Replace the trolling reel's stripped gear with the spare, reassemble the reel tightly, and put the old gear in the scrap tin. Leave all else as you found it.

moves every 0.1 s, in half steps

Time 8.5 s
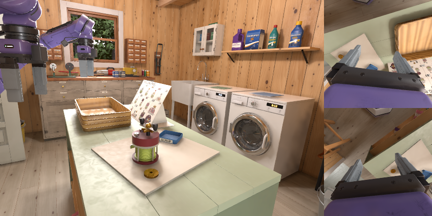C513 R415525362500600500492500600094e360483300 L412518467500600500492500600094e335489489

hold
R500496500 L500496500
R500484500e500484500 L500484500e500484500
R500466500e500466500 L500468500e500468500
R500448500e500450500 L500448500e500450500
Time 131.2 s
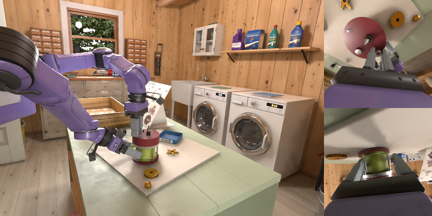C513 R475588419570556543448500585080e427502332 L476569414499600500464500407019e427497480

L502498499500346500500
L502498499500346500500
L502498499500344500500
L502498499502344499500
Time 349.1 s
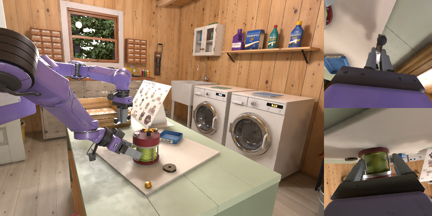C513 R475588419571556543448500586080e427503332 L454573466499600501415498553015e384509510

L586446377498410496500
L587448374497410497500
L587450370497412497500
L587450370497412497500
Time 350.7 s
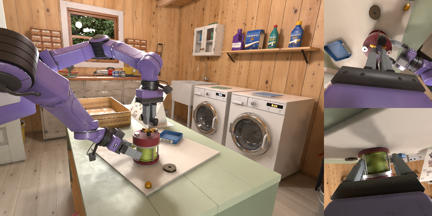C513 R475588419571556543448500586080e427503332 L488558418500600500420500441015e428484473

L500518500
L500522500
hold
L500508500
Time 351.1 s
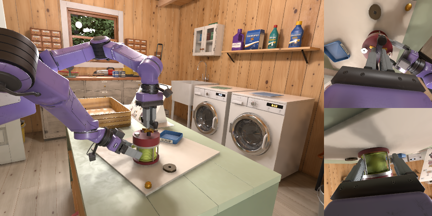C513 R475588419571556543448500586080e427503332 L488561418500600500420500440015e428485473

hold
hold
L500508500
L500514500
L500514500
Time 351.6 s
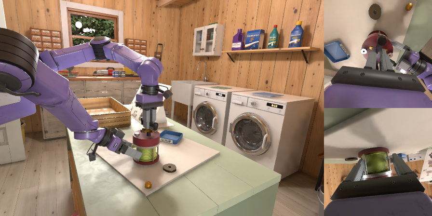C513 R475588419571556543448500586080e427503332 L488562418500600500420500440015e428486473

hold
hold
hold
L500502500500500500514
hold
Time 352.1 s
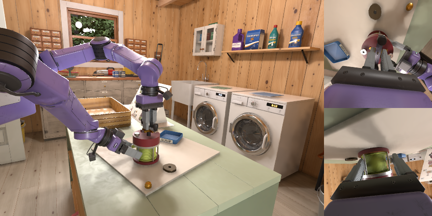C513 R475588419571556543448500586080e427503332 L488563418500600500420500440029e429486473

hold
hold
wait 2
L500474500
L498448496500498500500
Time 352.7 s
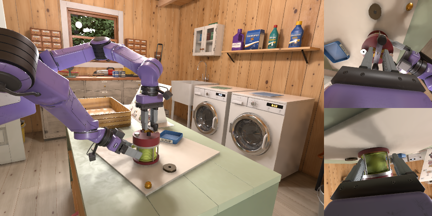C513 R475588419571556543448500586080e427503332 L488561418500600500420500440029e428486473

L500414480500486500500
L502404460500466500500
L506432423500438500500
L505476393500412500500
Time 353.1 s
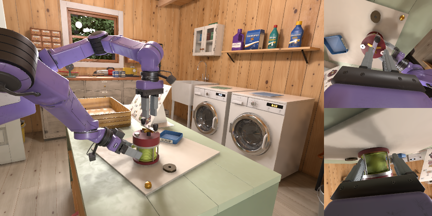C513 R475588419571556543448500586080e427503332 L488549412500600500430500429029e428480469

L506518370501394502500
L506542364500388500500
L506558364500390500500
L504572374499396498500
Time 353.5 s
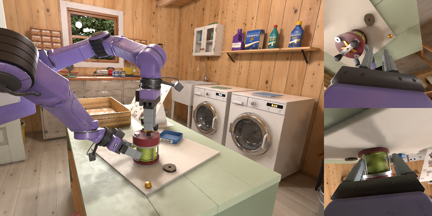C513 R475588419571556543448500586080e427503332 L490555389499600501489501401029e435483453

L504594395499414498500
L503616422499436498500
L501634454499462498500
L501638478
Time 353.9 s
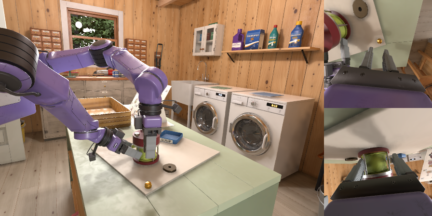C513 R475588419571556543448500586080e427503332 L490573377499600501524501403029e440493440

L499626494
L500604500
L501568502
hold
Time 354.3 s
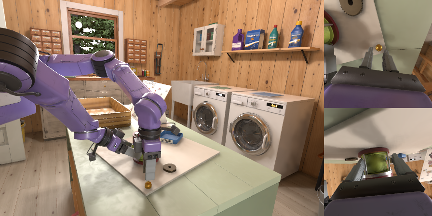C513 R475588419571556543448500586080e427503332 L490588376500600500525501403029e441503437

hold
hold
hold
hold
L499516498
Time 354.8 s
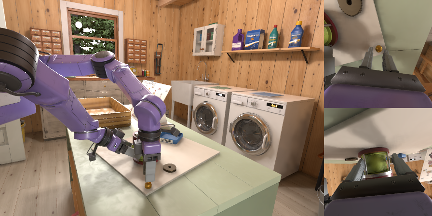C513 R475588419571556543448500586080e427503332 L490589376500600500525500403029e441504437

L499532498
L499542498
L500538500
hold
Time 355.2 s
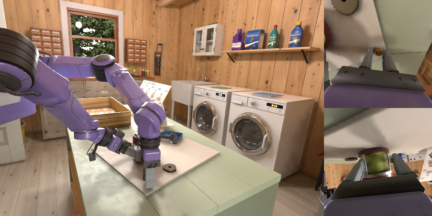C513 R475588419571556543448500586080e427503332 L490595376500600500525500403029e441507436

L500512500
hold
hold
hold
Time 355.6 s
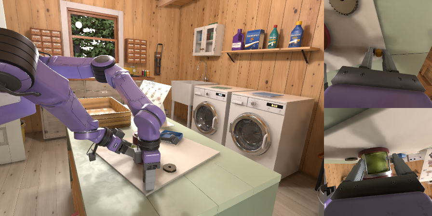C513 R475588419571556543448500586080e427503332 L490596376500600500525500403029e441508436

L500500500500500500470
hold
hold
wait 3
L500472500
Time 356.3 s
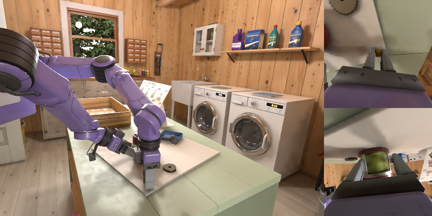C513 R475588419571556543448500586080e427503332 L490596376500600500525500403019e441508436

L498440501500498500500
L500396504500492500500
L499370512498482501500
L499358533498452501500
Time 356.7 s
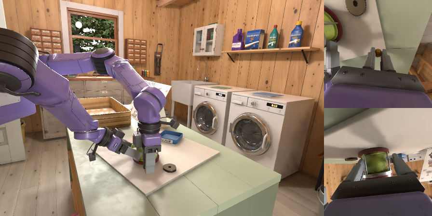C513 R475588419571556543448500586080e427503332 L490583377501600500528500404019e441500439

L496362556501418502500
L496382580501386502500
L495402594501364502500
L494416601501352502500
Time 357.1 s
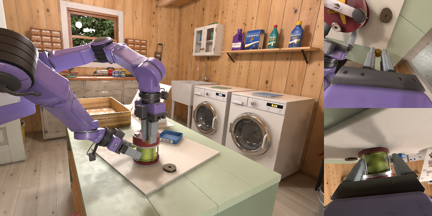C513 R475588419571556543448500586080e427503332 L490563387501600500573499432019e437489451

L493422604501346502500
L493424604501346502500
L493428604501346502500
L495448603501348502500
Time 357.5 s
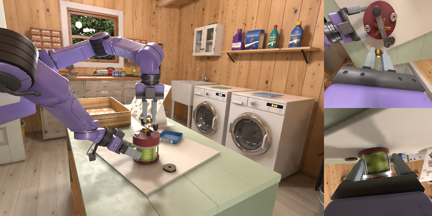C513 R475588419571556543448500586080e427503332 L488550406501600500598500519019e431482464

L494476596501358502500
L495522574501392502500
L497556547501430502500
L499558522
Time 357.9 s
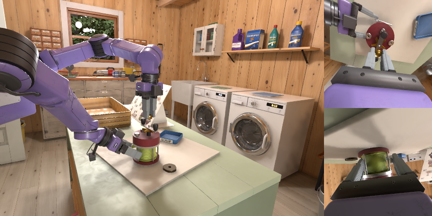C513 R475588419571556543448500586080e427503332 L488553417500600500571500570019e427483473

hold
hold
hold
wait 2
L500506500
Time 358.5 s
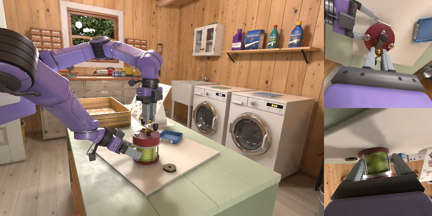C513 R475588419571556543448500586080e427503332 L488556418500600500569500572019e427485474

L498514501500498500500
L498522501
L498528501
L500522500
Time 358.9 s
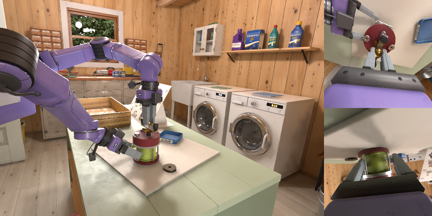C513 R475588419571556543448500586080e427503332 L487559418499600500569500573019e428486474

hold
hold
hold
L500506500500548500500
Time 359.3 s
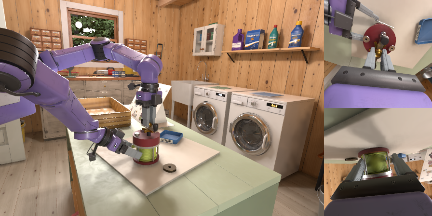C513 R475588419571556543448500586080e427503332 L487560418500600500569500573019e428486474

L500506500499596498500
L500506500500636500500
L500506500500650500500
L499506498500654500500
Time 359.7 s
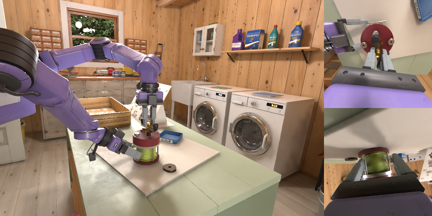C513 R475588419571556543448500586080e427503332 L488560418500600500595500532019e428486474

L499506498500656500500
L497506499500656500500
L497506499500656500500
L497506499500656500500
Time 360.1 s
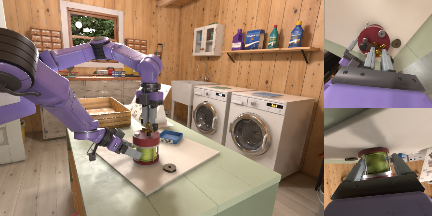C513 R475588419571556543448500586080e427503332 L488560418500600500581500441019e428485474

L497506499500656500500
L497506499500656500500
L496506500501656502500
L496506500501656502500
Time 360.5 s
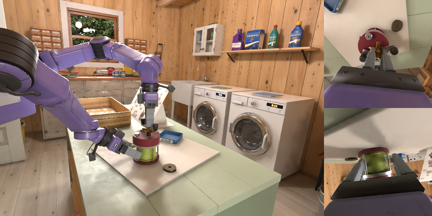C513 R475588419571556543448500586080e427503332 L488560418501600500519499402019e428485473

L496506502501656502500
L496506502501656502500
L496506502500656500500
L496506502502656499500
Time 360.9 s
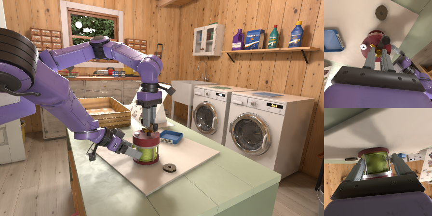C513 R475588419571556543448500586080e427503332 L488560417500600499430500429019e428485473

L497506503502656499500
L497506503503656501500
L497506503501656502500
L497506503503656501500
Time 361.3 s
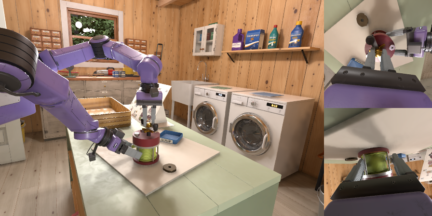C513 R475588419571556543448500586080e427503332 L488560417501600499400501495019e428484473

L499506503501656502500
L499506503502656499500
L500506504502656499500
L500506504502658499500
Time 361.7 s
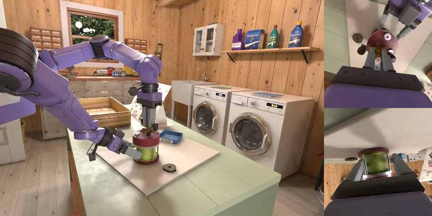C513 R475588419571556543448500586080e427503332 L487560417500600499439501579019e428484473

L501506502503650501500
L501506502501610502500
L501506502501562502510
hold
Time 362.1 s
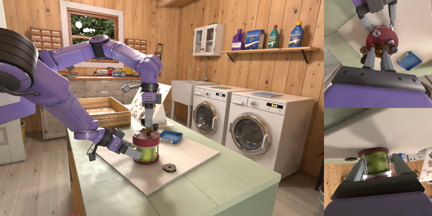C513 R475588419571556543448500586080e427503332 L487560418500600500501500600029e428484473

hold
hold
hold
hold
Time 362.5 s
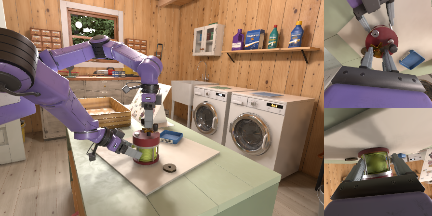C513 R475588419571556543448500586080e427503332 L487561418499600500504500600029e428484473

hold
L500498500500454500500
L501494497500406500500
L501494497500368500500
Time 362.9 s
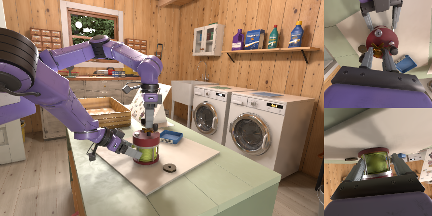C513 R475588419571556543448500586080e427503332 L488560418499600500485500599029e428484473

L502496499502354499500
L500498500502350499500
L500500500500348500500
L500500500500346500500
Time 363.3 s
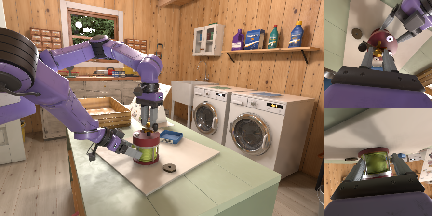C513 R475588419571556543448500586080e427503332 L488560417500600500412500548029e428484472

L500500500500346500500
L500500500500346500500
L500500500500348500500
L500500500500348500500
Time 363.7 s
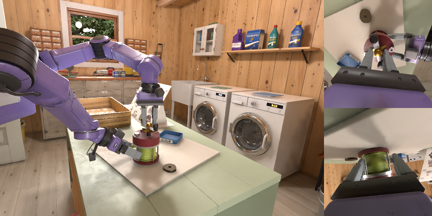C513 R475588419571556543448500586080e427503332 L488560418500600500406500466029e428485473

L500500500500348500500
L500500500500348500500
L500500500500348500500
L500500500500348500500
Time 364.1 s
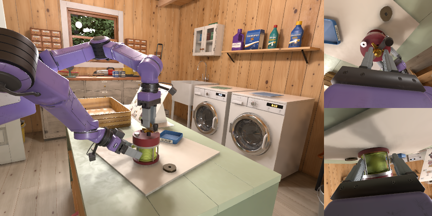C513 R475588419571556543448500586080e427503332 L488560418500600500463499407029e428485473

L500500500500348500500
L500500500500348500500e499494498
L500500500500348500500
L500500500500348500500
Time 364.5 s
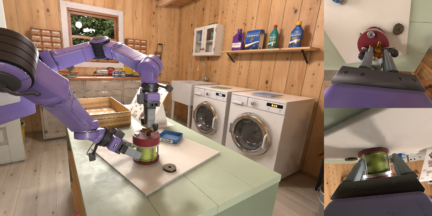C513 R475588419571556543448500586080e427503332 L488560418500600499545499411029e428485473

L499500498500346500500
L500500500501346502500
L500500500501348502500
L500500500500348500500
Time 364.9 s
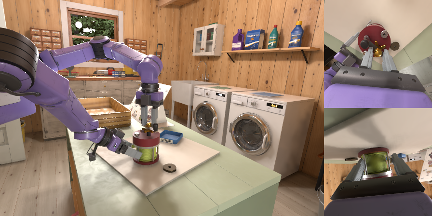C513 R475588419571556543448500586080e427503332 L488560418500600500597500475029e428485473

L500500500500348500500
L500500500500348500500
L500500500500354500500
L500500500500394500500
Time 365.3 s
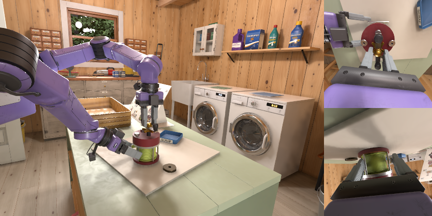C513 R475588419571556543448500586080e427503332 L488560418500600500584500554029e428485473

L500500500500440500470
hold
hold
hold
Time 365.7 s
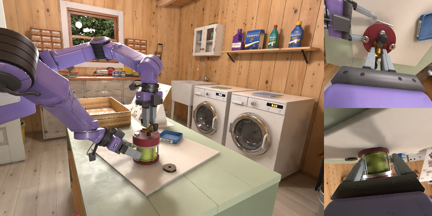C513 R475588419571556543448500586080e427503332 L488560418500600500574500567020e428485473

L500500500500508500500
L500500500500546500500
L500500500500592500500
L500500500500628500500
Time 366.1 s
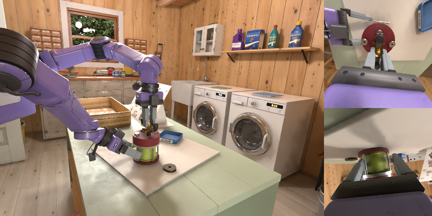C513 R475588419571556543448500586080e427503332 L488560418500600500586500552020e428485473

L500500500500646500500
L500500500500650500500
L500500500500652500500
L500500500500652500500
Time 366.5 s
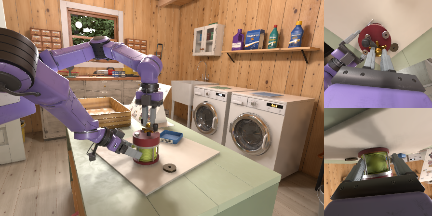C513 R475588419571556543448500586080e427503332 L488560418500600500593500463019e428485473

L500500500500652500500
L500500500500654500500
L500500500500654500500
L500500500500654500500
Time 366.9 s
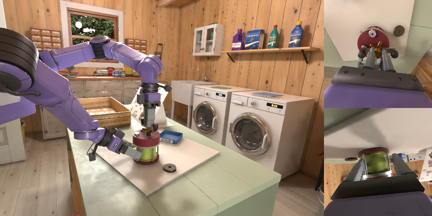C513 R475588419571556543448500586080e427503332 L488560418500600500534500406019e428485473

L500500500499652498500
L502500499499652498500
L502500499499652498500
L502500499500652500500
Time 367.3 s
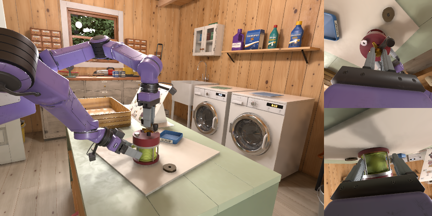C513 R475588419571556543448500586080e427503332 L488560418500600500452500412019e428484473

L502500499500652500500
L502500499500654500500
L499502498499654498500
L499502498499654498500
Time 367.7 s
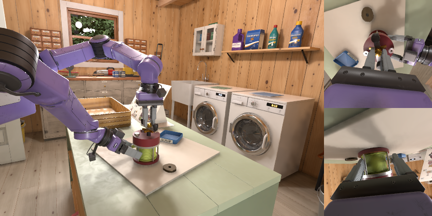C513 R475588419571556543448500586080e427503332 L488560418500600500403500478019e428484473

L499502498500652500500
L499502498500652500500
L499502498500652500500
L499502498500654500500
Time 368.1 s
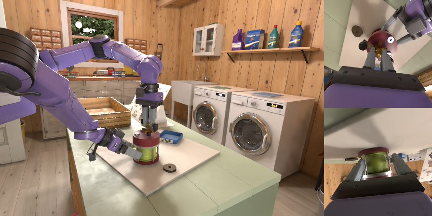C513 R475588419571556543448500586080e427503332 L488560418500600500418500558019e428484473

L499502498500654500500
L499502498500652500500
L499502498500644500500
L499502498500606500500
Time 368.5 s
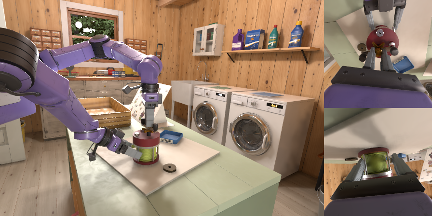C513 R475588419571556543448500586080e427503332 L488560418500600500487500599019e428484473

L499502498500560500510
hold
hold
L500500500
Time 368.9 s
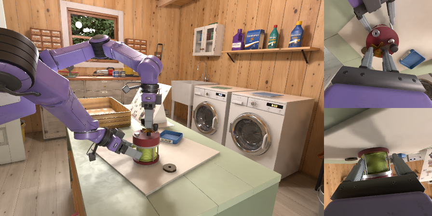C513 R475588419571556543448500586079e427503332 L488560417500600500505500600029e428484473

hold
hold
L500498500500454500500
L500498500500406500500
L500498500500368500500
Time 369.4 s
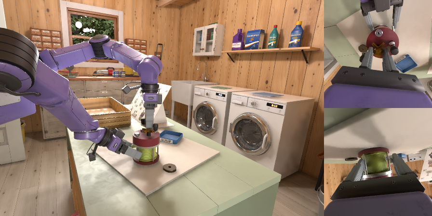C513 R475588419571556543448500586079e427503332 L488560418500600500476500597029e428484473

L500498500500354500500
L500500500500350500500
L500500500500348500500
L500500500500346500500
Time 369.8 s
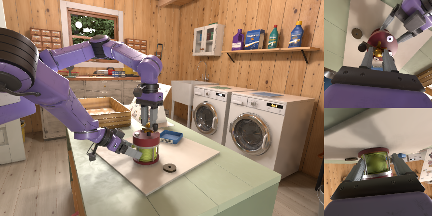C513 R475588419571556543448500586079e427503332 L488560418500600500418500557029e428484473

L500500500500346500500
L500500500500348500500
L500500500500348500500
L500498500500348500500
